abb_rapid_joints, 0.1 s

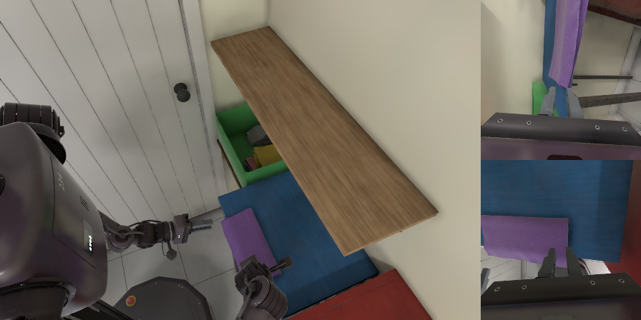R joints 23 36 -44 97 -63 -42 103, 459 -113 867, 23 25 -94, 14 -97 -22, 18. L joints -27 22 -44 94 44 7 -71, 367 125 832, 95 -6 -32, -32 -1 -95, 18. Torso joints 848. Base. Camera 335 -364 1800, 20 58 -79, 93 -38 -5
T_ROB_R: MoveAbsJ [23.3,36.5,-44.1,97.0,-62.5,-42.1,102.6], vmax, fine, tool0;
T_ROB_R: g_MoveTo 17.9;
T_ROB_L: MoveAbsJ [-27.4,21.6,-44.0,93.8,44.0,6.9,-70.7], vmax, fine, tool0;
T_ROB_L: g_MoveTo 18.1;
Set_torso [848.2];
Set_base [0.0,0.0,0.0];

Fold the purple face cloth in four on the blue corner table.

T_ROB_R: MoveAbsJ [25.6,32.9,-42.7,92.8,-68.3,-42.6,109.9], vmax, fine, tool0;
T_ROB_L: MoveAbsJ [-27.2,18.9,-44.3,91.2,46.7,9.7,-71.6], vmax, fine, tool0;
